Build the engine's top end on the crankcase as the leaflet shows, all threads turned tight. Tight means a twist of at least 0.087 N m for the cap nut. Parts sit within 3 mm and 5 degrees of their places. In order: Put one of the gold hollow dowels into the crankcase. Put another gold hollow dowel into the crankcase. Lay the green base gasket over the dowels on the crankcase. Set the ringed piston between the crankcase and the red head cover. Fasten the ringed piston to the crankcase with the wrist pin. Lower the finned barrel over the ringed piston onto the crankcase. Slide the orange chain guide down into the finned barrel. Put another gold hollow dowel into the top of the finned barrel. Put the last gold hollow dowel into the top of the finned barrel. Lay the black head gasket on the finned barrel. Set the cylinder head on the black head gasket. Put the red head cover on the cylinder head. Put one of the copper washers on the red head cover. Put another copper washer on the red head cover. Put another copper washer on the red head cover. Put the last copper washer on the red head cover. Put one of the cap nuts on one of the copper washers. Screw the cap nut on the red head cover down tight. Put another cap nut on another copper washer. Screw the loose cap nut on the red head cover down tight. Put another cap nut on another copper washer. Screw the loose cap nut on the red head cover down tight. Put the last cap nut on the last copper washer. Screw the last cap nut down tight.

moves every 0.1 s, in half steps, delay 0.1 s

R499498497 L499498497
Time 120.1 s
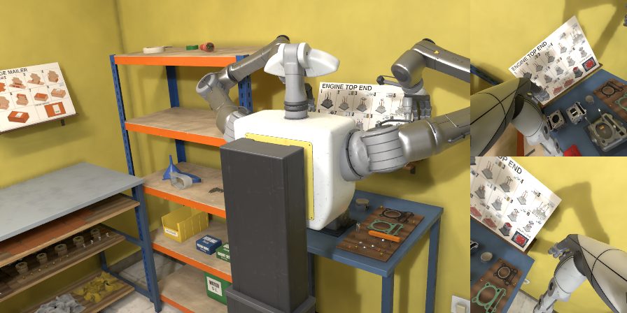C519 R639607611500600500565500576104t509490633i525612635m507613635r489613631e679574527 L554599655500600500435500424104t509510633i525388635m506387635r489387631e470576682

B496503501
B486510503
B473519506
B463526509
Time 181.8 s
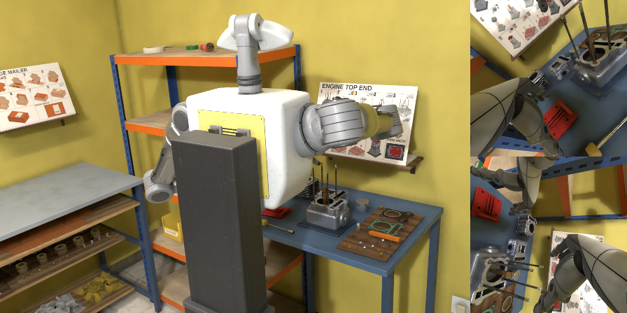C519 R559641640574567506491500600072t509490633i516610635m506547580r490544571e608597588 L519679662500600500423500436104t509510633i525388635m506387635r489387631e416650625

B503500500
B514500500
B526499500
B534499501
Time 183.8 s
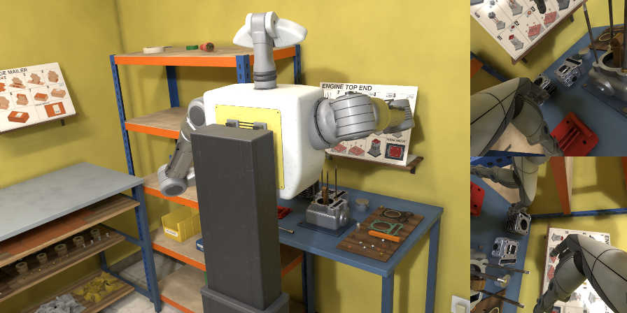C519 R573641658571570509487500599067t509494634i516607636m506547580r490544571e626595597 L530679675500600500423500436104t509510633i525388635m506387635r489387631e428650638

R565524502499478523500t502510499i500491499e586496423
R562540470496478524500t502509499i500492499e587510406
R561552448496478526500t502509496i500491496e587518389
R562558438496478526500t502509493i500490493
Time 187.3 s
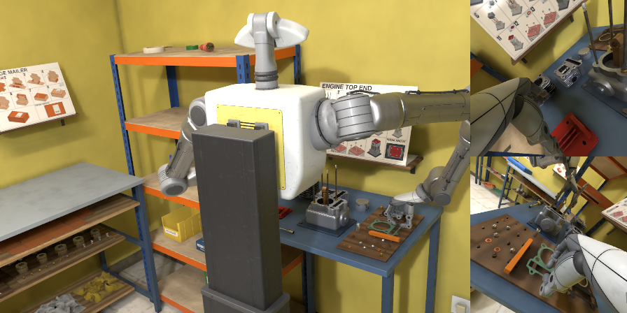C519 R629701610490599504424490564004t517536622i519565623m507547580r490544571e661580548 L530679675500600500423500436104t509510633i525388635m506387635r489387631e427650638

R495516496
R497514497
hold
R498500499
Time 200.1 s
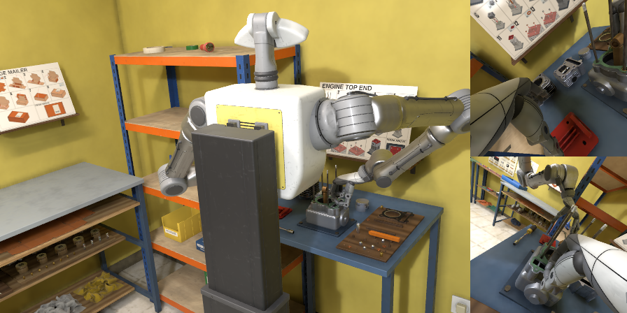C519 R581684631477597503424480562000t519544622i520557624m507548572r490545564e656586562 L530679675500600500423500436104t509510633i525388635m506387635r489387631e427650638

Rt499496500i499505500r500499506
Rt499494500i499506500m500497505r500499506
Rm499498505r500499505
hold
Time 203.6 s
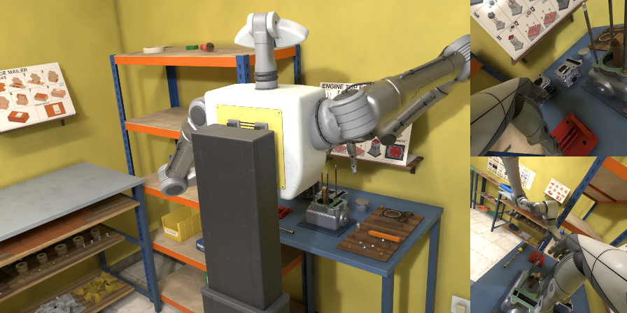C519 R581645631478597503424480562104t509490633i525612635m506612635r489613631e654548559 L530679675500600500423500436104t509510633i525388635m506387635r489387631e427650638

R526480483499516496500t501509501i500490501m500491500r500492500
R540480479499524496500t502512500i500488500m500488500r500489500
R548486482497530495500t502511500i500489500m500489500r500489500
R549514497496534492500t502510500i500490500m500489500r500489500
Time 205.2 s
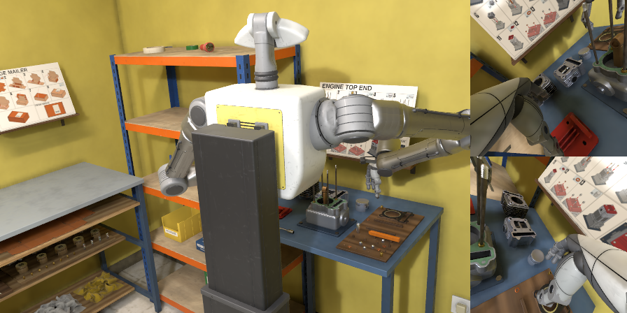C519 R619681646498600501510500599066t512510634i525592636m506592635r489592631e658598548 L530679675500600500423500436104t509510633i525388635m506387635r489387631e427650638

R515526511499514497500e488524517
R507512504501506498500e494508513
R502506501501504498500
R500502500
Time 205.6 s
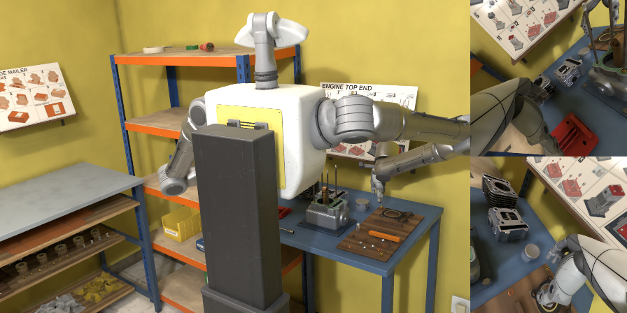C519 R622685648500600500518500598066t512510634i525592636m506592635r489592631e657601550 L530679675500600500423500436104t509510633i525388635m506387635r489387631e427650638

hold
hold
hold
R494500504501494498500
R489502513501488496500
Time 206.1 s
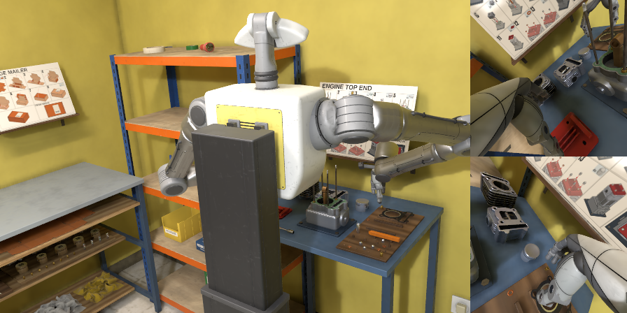C519 R621686649500600500516500599066t512510634i525592636m506592635r489592631e657601551 L530679675500600500423500436104t509510633i525388635m506387635r489387631e427650638

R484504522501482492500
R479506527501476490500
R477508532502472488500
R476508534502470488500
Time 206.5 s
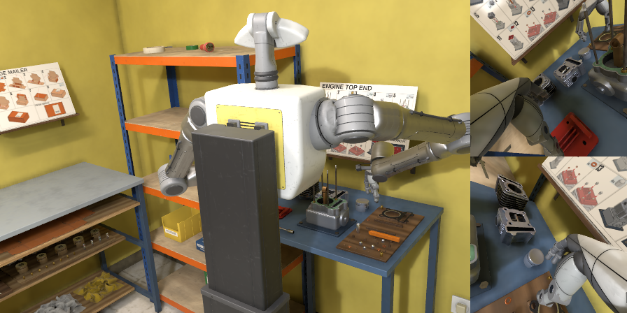C519 R618688655508600501499499600066t512510634i525592636m506592635r489592631e654601558 L530679675500600500423500436104t509510633i525388635m506387635r489387631e427650638

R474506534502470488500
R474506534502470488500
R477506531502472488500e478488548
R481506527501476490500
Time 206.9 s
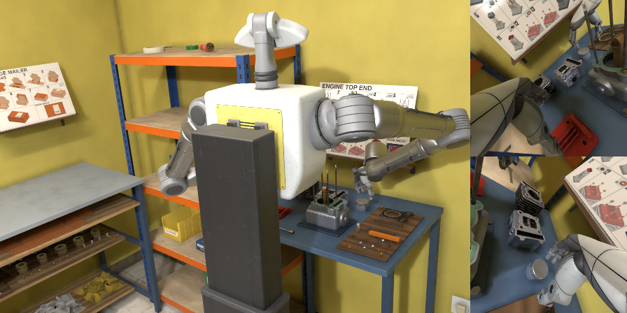C519 R613690663516599505476499597066t512510634i525592636m506592635r489592631e650599568 L530679675500600500423500436104t509510633i525388635m506387635r489387631e427650638

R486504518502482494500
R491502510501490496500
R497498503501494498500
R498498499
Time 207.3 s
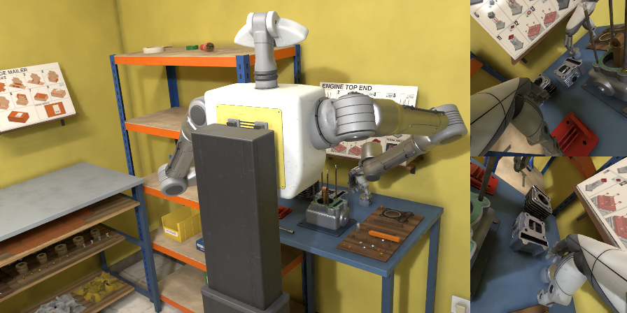C519 R611690667520598507466500594066t512510634i525592636m506592635r489592631e648598572 L530679675500600500423500436104t509510633i525388635m506387635r489387631e427650638

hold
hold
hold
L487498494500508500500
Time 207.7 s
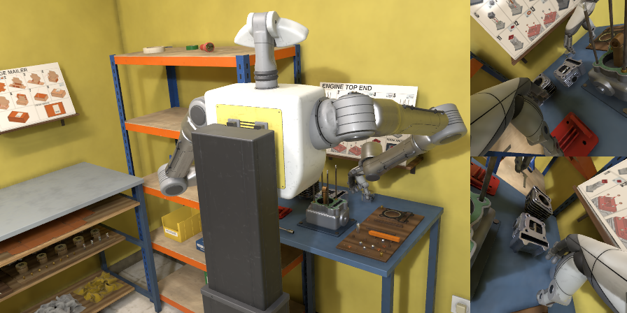C519 R610690667519598507466500594066t512510634i525592636m506592635r489592631e648598572 L530679675500600500423500436104t509510633i525388635m506387635r489387631e427650638

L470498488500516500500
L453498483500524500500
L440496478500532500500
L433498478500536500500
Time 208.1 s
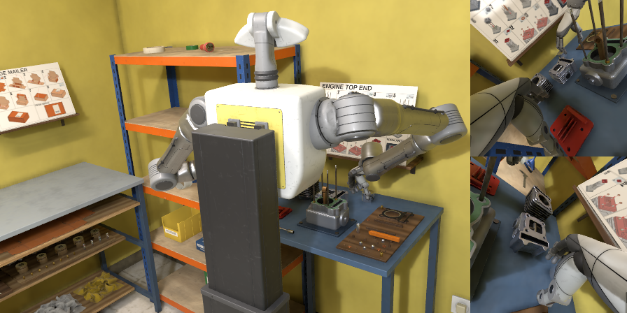C519 R610690667519598507466500594066t512510634i525592636m506592635r489592631e648598572 L520679672499600500413500451104t509510633i525388635m506387635r489387631e414640637

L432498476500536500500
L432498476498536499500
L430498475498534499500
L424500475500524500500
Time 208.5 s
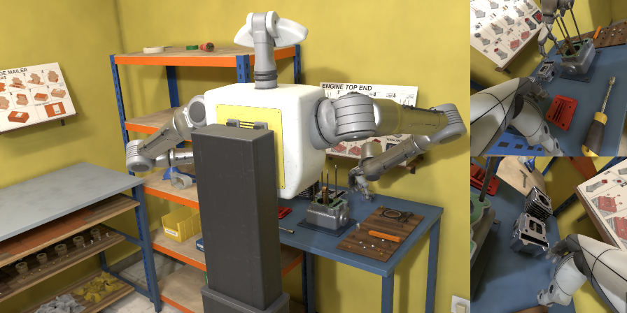C519 R610690667519598507466500594066t512510634i525592636m506592635r489592631e648598572 L505679667500600500403500476104t509510633i525388635m506387635r489387631e397619637

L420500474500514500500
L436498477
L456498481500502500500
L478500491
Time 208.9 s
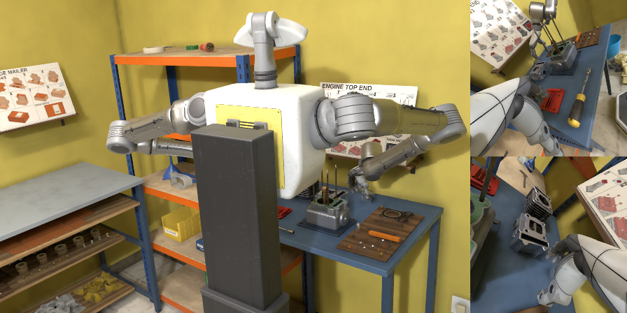C519 R610690667519598507466500594066t512510634i525592636m506592635r489592631e648598572 L491679663501600501402501483104t509510633i525388635m506387635r489387631e387602632

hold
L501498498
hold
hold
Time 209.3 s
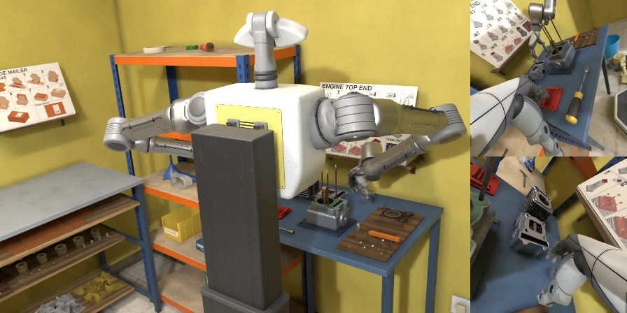C519 R610691667519598507466500594066t512510634i525592636m506592635r489592631e648598572 L491679663500600500402500483104t509510633i525388635m506387635r489387631e387601631

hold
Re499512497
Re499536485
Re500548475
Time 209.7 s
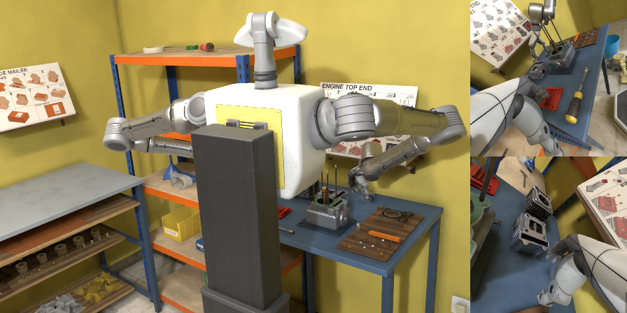C519 R610690667519598507466500594066t512510634i525592636m506592635r489592631e648601570 L490679663500600500402500483104t509510633i525388635m506387635r489387631e387601631

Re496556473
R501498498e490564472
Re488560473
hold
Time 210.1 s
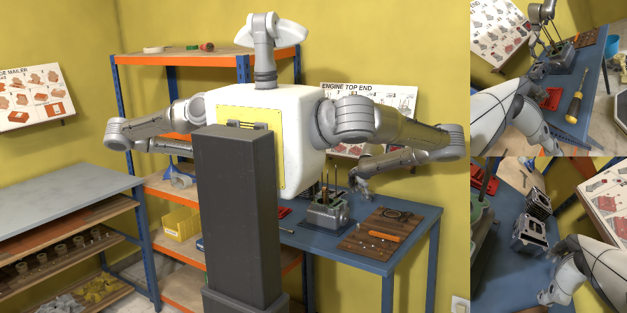C519 R610690667519598507466500594066t512510634i525592636m506592635r489592631e647614564 L490679663500600500402500483104t509510633i525388635m506387635r489387631e387601631

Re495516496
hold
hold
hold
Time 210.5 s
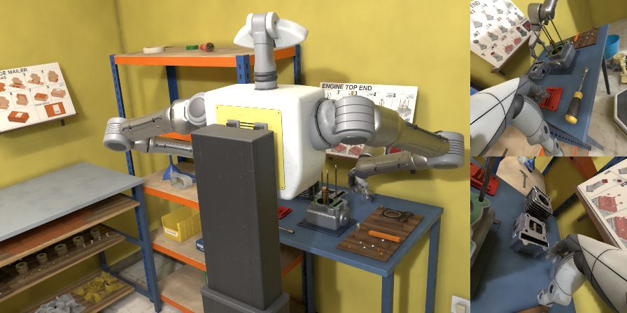C519 R610690667519598507466500594066t512510634i525592636m506592635r489592631e646616563 L490679663500600500402500483104t509510633i525388635m506387635r489387631e387601631

R497498484499500504500
R492498472495500509500
R490498459493500515500
R488498448489500520500
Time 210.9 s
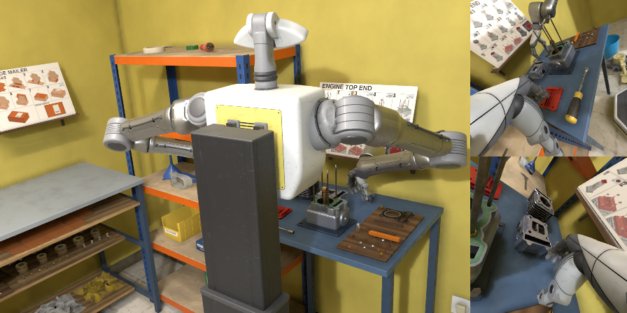C519 R609690662513599504466501594066t512510634i525592636m506592635r489592631e648614560 L490679663500600500402500483104t509510633i525388635m506387635r489387631e387601631

R485498443489500522500
R486496447489500522500
R490498461491500516500
R493498477495500509500
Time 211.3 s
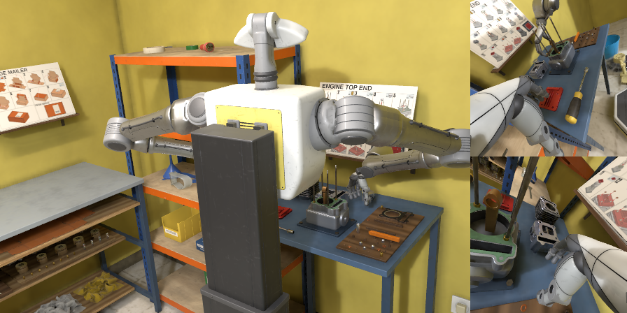C519 R605690651499600497466503594066t512510634i525592636m506592635r489592631e652611554 L490679663500600500402500483104t509510633i525388635m506387635r489387631e387601631

R496498486496500505500
R499500491
R499500496499500502500
hold
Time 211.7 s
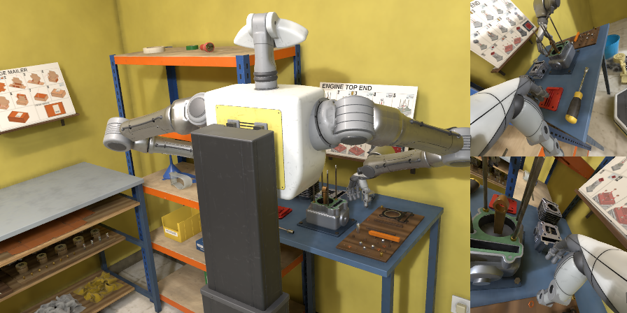C519 R604690649496600495466504594066t512510634i525592636m506592635r489592631e653611553 L490679663500600500402500483104t509510633i525388635m506387635r489387631e387601631

hold
R502496488
R502496480
R502498482
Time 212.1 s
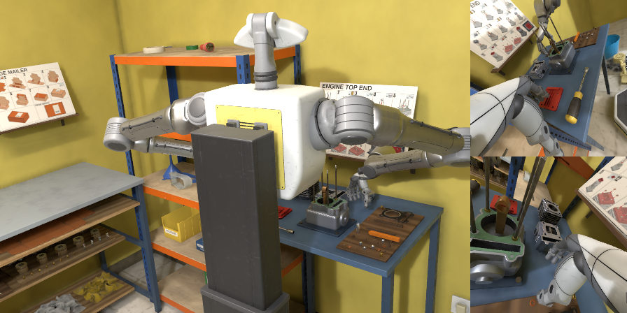C519 R605690648496600495466503594066t512510634i525592636m506592635r489592631e653610551 L490679663500600500402500483104t509510633i525388635m506387635r489387631e387601631

R502500488
hold
hold
hold
Rt500499500i500501500
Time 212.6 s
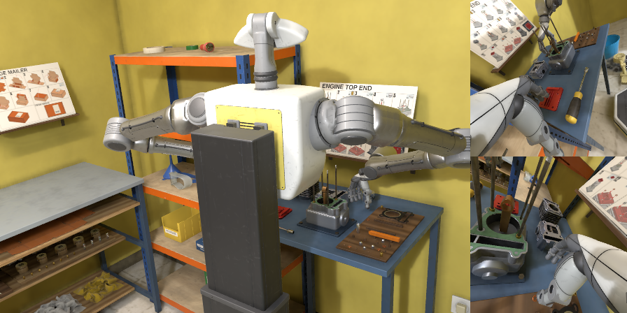C519 R605690646496600495466504594066t512510634i525592636m506592635r489592631e654611551 L490679663500600500402500483104t509510633i525388635m506387635r489387631e387601631

Rt499495501i500504501m500503501r499493499
Rt498488501i500513501m500510501r499471488
Rt498486500i500514500m501516500r500453463
Rt498487499i500514498m501516499r500461446
Rt499491498m500511499r501481454
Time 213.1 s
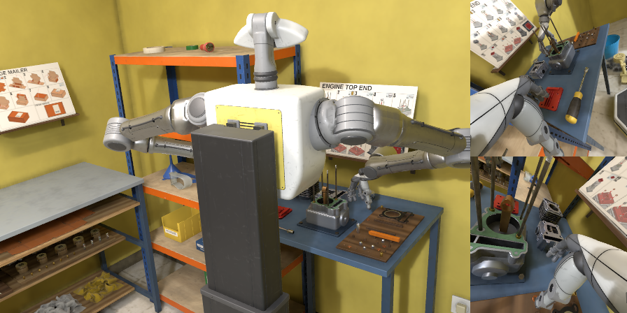C519 R605690646496600495466504594091t510498635i525606636m507604636r488552607e654611551 L490679663500600500402500483104t509510633i525388635m506387635r489387631e387601631

Rt499494499r501497476
Ri500502500m500502500r501500493
hold
R501498503503500497500t501506501i500494501m500496500
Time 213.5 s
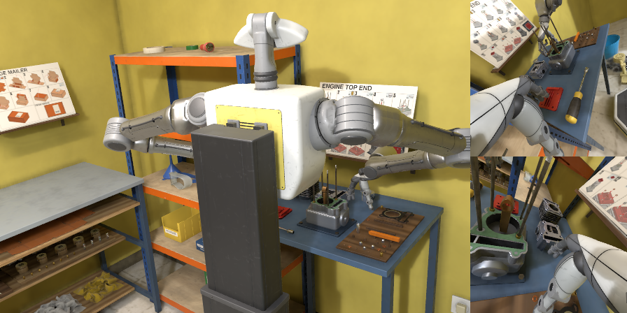C519 R605690646496600495466504594104t509490633i525612635m507612635r489543572e654611551 L490679663500600500402500483104t509510633i525388635m506387635r489387631e387601631

R505498512505498491500t501509501i500489501m500492500
R507498523509494484500t502512500i500488500m500489500
R510500535514490477500t502511500i500490500m500489500
R512500540517490474500t502510500i500491500m500489500
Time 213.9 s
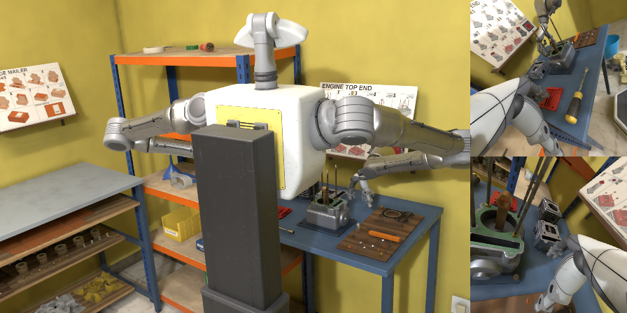C519 R606690650503600499464502593088t510499634i525602636m507605635r489543572e653612552 L490679663500600500402500483104t509510633i525388635m506387635r489387631e387601631

R515500545518490470500t501504500i500496500m500495500e481516525
R515502545518488470500t501504500i500497500m500495500e479518525
R514502547520488471500t500503500i500500499m500499500r500500499e479526520
R516502547522488471500t500506500i500498500m500497500r500500497
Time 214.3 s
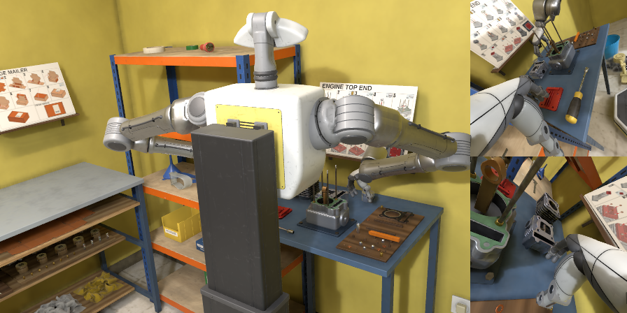C519 R610691662526596514455499589070t512508634i525594636m507595635r489543572e648617558 L490679663500600500402500483104t509510633i525388635m506387635r489387631e387602631

R517500545522488471500t500501500r500500499
R517502545522488471500t500499500
R515504545524488472500
R515504543524490472500r500500501
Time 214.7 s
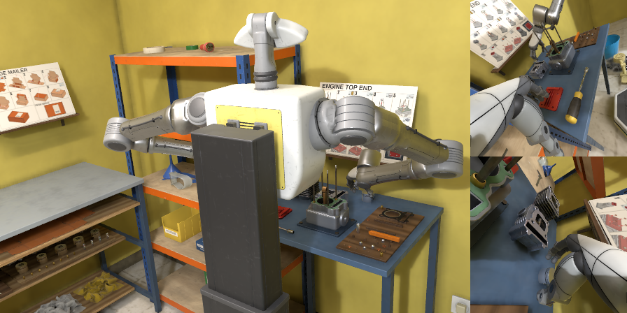C519 R615691674543585531447496585066t512510634i525592636m507593635r489543571e642625561 L490679663500600500402500483104t509510633i525388635m506387635r489387631e387602631

R516502541521490473500
R512502533518492478500
R510502522513494487500
R505502510509496492500
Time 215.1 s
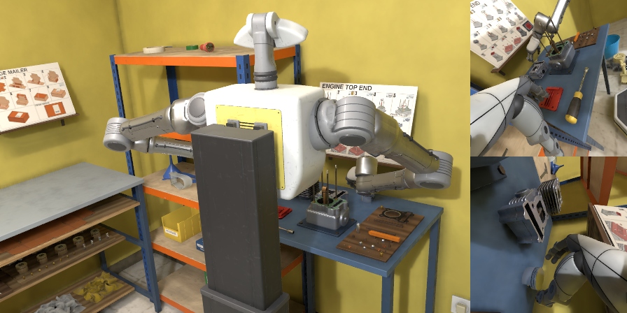C519 R618691682554572544441495581067t512509634i525592636m507593635r489543571e637631562 L490679663500600500402500483104t509510633i525388635m506387635r489387631e387602631

R503498503
R503498499503498499500
R501498498
hold
